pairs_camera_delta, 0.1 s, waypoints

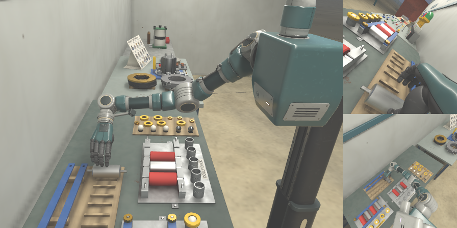R -244 173 1035, -4 98 17, 6 18 -98, 60, tips 15 9 124, 21 84 126, 4 84 125, -12 84 122, -28 87 109. Base. Camera 693, 5 -90 -42

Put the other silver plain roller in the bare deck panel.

position x=-2 y=+29 z=+13 rotation rx=+0.0 ry=-0.2 rz=+0.1 grip=-1 thumb thumb_x=+0 thumb_y=+1 thumb_z=+0 index index_x=+0 index_y=-1 index_z=+0 middle middle_x=+0 middle_y=-1 middle_z=+0 ring ring_x=+0 ring_y=-1 ring_z=+0 | base forward=+0 left=+1 turn_left=+0.0
